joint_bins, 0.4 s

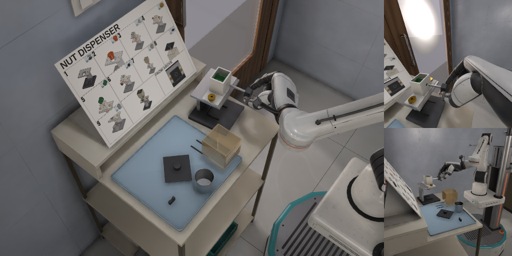R joints -42 -16 133 -96 90 133, 518 81 176, 70 -6 -71, 17 -95 25, 15, tips 22 41 176, 21 90 178, 10 64 89, -15 61 79, -31 60 72. Torso joints 325. Camera 114 838 1138, 38 -45 -81, -76 -65 0

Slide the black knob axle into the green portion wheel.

129 131 125 128 126 128 0 128 128 128 128 128 128 128 128 128 128 128 128 128 128 128 128
